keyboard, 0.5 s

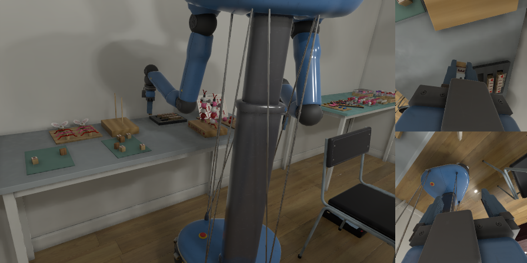R 437 419 1305, 0 100 0, 100 0 8, 94. L -254 399 1425, -6 100 6, -20 -7 98, 23. Base. Camera 512, 2 34 94, 100 -6 0

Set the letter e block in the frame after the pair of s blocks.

L> d68 f20 w109 k3 q16 l4 x6
